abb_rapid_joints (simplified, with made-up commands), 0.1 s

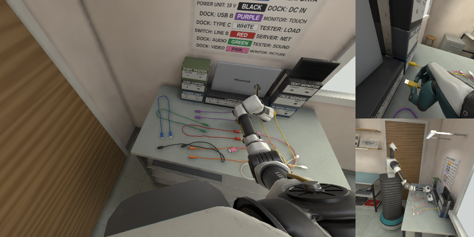R joints 22 28 58 -21 -73 121, 467 -613 839, 37 -23 -90, -45 -89 4, 3, tips 18 34 107, 18 59 109, 7 45 63, -10 42 56, -22 42 51. Torso joints 396. Base. Head -13 52. Camera 71 -22 1490, 58 -13 -80, -22 -98 0
MoveAbsJ [22.2,27.8,57.8,-20.5,-72.9,121.0], v10, fine, tool0;
g_MoveTo 3.3;
Set_thumb [17.9,33.5,106.9];
Set_index [18.1,58.7,108.9];
Set_middle [6.6,44.9,62.6];
Set_ring [-10.4,41.9,56.0];
Set_little [-22.0,42.0,50.7];
Set_torso [396.4];
Set_base [0.0,0.0,0.0];
Set_head [-12.7,52.4];

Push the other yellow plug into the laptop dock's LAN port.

MoveAbsJ [23.5,27.4,54.7,-21.2,-70.3,120.8], v150, fine, tool0;
g_MoveTo 0.0;
Set_thumb [20.4,54.6,93.6];
Set_index [23.1,37.7,94.3];
Set_middle [6.6,45.0,62.5];
Set_ring [-10.6,42.1,55.8];
Set_little [-21.3,41.1,51.3];
Set_head [-12.8,52.4];
